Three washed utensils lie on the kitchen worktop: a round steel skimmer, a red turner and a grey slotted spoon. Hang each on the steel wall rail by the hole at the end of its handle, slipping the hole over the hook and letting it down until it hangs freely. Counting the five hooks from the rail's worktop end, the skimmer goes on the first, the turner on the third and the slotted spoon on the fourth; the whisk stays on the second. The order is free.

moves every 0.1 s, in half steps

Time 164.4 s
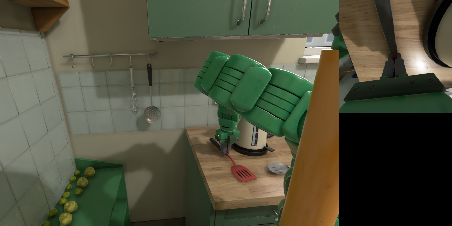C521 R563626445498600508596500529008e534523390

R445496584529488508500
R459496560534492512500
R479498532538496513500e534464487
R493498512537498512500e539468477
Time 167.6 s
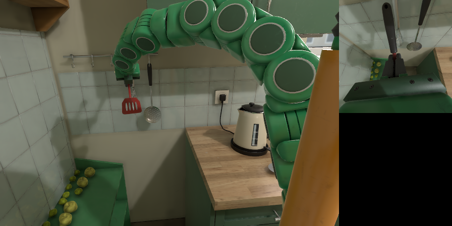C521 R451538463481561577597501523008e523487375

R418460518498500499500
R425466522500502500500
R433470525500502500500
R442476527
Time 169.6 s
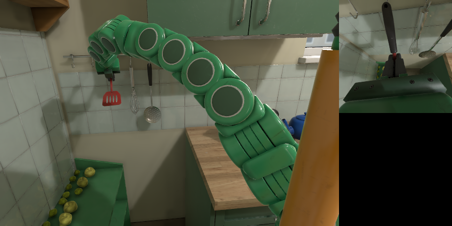C521 R431535476482561577597500522008e495500381

R500512503
R502514501
R500512500
R497506500
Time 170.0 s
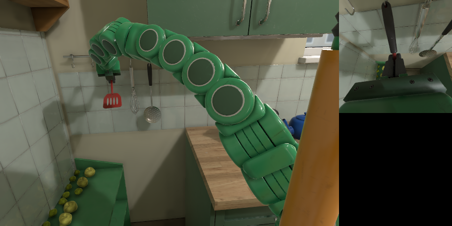C521 R431538476483562576597500522008e495501382

R498502499
hold
hold
R499504504506502502500
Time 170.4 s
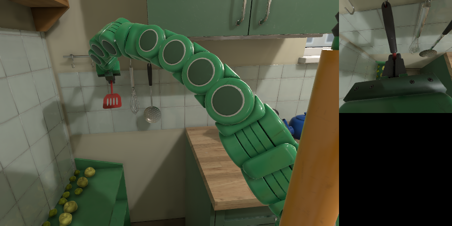C521 R431538476482562577598500522008e495501382

R495512509513504503500
R494518511516504503500
R496516512517504504500
R493518512520504504500
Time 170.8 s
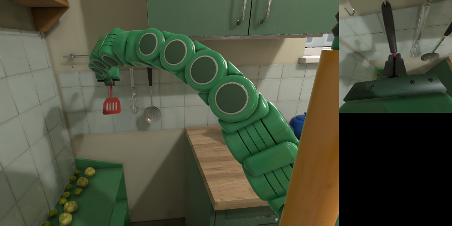C521 R429542479484551585598500519008e495503381

R493518518522506505500
R494522521522506505500
R492518522525506505500
R494518523526508503500
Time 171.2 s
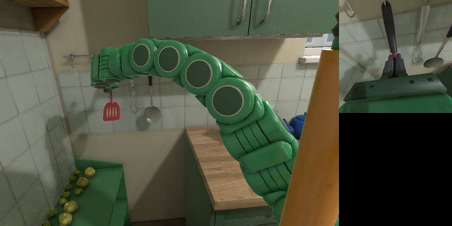C521 R427546482486537592599500515008e491508381

R496518527526508503500
R494514529527508504500
R496514533529508503500
R499512536527504501500
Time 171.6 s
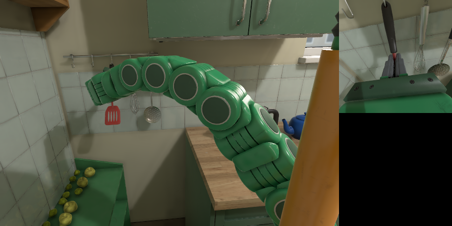C521 R426551489491513599600500509009e482518381

R501510537526502503500
R499506536526500503500
R498504537526500503500e478558521
R498502537526500503500e480560525
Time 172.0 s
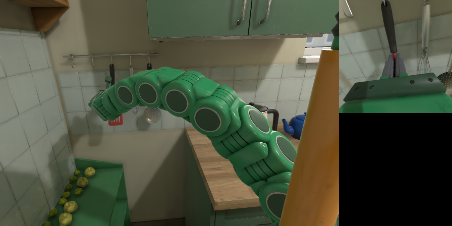C521 R425554495491493599600500509009e477529385

R500500538526500503500
R501496534524500502500
R499496530523500503500
R500494528520500504500
